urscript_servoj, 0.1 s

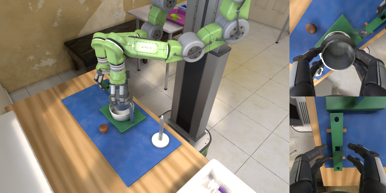R joints 4 -18 32 89 134 129 130, 411 -219 61, 0 0 -100, 100 0 0, 52, tips 18 -34 146, 18 34 146, -18 34 146, -18 -34 147. L joints -29 -11 64 51 48 -131 121, 457 -13 147, 0 0 -100, -72 -70 0, 73, tips 19 46 147, 18 -43 147, -18 -43 146, -18 45 147. Torso joints 789. Base. Camera 813 587 770, -47 -57 -68, -77 64 0
servoj([0.0675, -0.3094, 0.5505, 1.5551, 2.3361, 2.2517, 2.2651]) # right
rq_move(150) # right
set_thumb([0.018, -0.034, 0.146]) # right
set_index([0.018, 0.034, 0.146]) # right
set_middle([-0.018, 0.034, 0.146]) # right
set_ring([-0.018, -0.034, 0.147]) # right
servoj([-0.5096, -0.1871, 1.1221, 0.8853, 0.8348, -2.2914, 2.1148]) # left
rq_move(107) # left
set_thumb([0.019, 0.046, 0.147]) # left
set_index([0.018, -0.043, 0.147]) # left
set_middle([-0.018, -0.043, 0.146]) # left
set_ring([-0.018, 0.045, 0.147]) # left
set_torso([0.789])
set_base([0.000, 0.000, 0.0000])

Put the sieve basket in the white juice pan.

set_index([0.018, 0.034, 0.147]) # right
set_middle([-0.018, 0.034, 0.147]) # right
servoj([-0.5094, -0.1729, 1.0813, 0.8850, 0.8056, -2.2465, 2.0853]) # left
rq_move(137) # left
set_thumb([0.018, 0.042, 0.147]) # left
set_index([0.018, -0.032, 0.146]) # left
set_middle([-0.018, -0.032, 0.146]) # left
set_ring([-0.018, 0.032, 0.146]) # left
set_base([0.000, 0.000, 0.0001])
